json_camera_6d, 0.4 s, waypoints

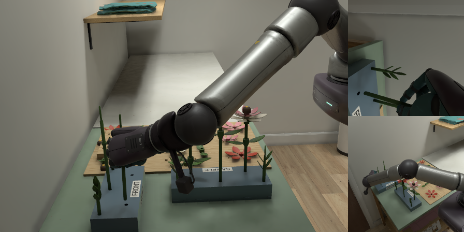R -113 104 858, -22 32 92, -96 8 -26, 0, tips 17 37 124, 17 55 126, 6 45 63, -10 43 55, -22 42 50. Base. Camera 532, -4 -94 -33
{"arm": {"position": [-0.113, 0.104, 0.858], "rotation": [0.157, 0.944, -0.289, -0.963, 0.081, -0.256], "gripper": 0.000, "thumb": [0.017, 0.037, 0.124], "index": [0.017, 0.055, 0.126], "middle": [0.006, 0.045, 0.063], "ring": [-0.010, 0.043, 0.055], "little": [-0.022, 0.042, 0.050]}, "base": [0.000, 0.000, 0.000]}

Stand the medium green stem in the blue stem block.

{"arm": {"position": [-0.112, 0.110, 0.859], "rotation": [0.159, 0.943, -0.292, -0.963, 0.083, -0.257], "gripper": 0.000, "thumb": [0.018, 0.048, 0.120], "index": [0.019, 0.043, 0.122], "middle": [0.006, 0.045, 0.063], "ring": [-0.010, 0.043, 0.056], "little": [-0.021, 0.041, 0.051]}, "base": [0.000, 0.000, 0.000]}
